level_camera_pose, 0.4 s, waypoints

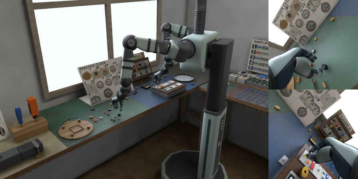R 171 711 1746, 0 100 -1, -68 1 74, 0, tips 13 31 105, 13 47 106, 5 37 60, -8 34 53. L -122 746 1398, 0 100 0, 67 0 -74, 32, tips 13 -17 105, 20 -62 106, 5 -62 105, -8 -34 55. Base. Camera 800, -1 40 92, 100 2 0
R543678687500600499432501574000t500500500i500500500m500500500r500500500 L470686599500600500567500426032t500500500i500500500m500500500r500500500 B500500500

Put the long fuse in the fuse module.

Rt500502500i500498500 Lt499500500
